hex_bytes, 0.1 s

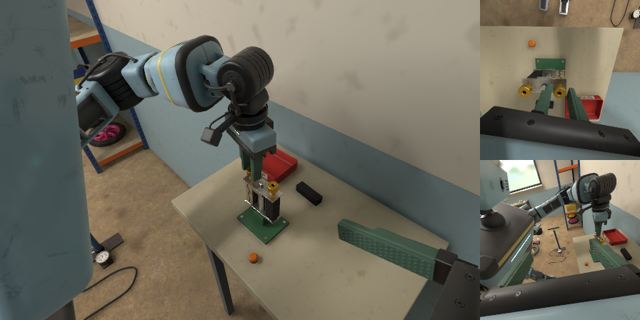R 45 216 90, -68 29 68, 71 0 71, 110. L -2 386 400, 0 100 0, -49 0 87, 30. Base. Camera 541, -5 67 74, 100 7 0

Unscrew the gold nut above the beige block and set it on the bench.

8008008008008008000008008008008027FC9C3BB4800800800
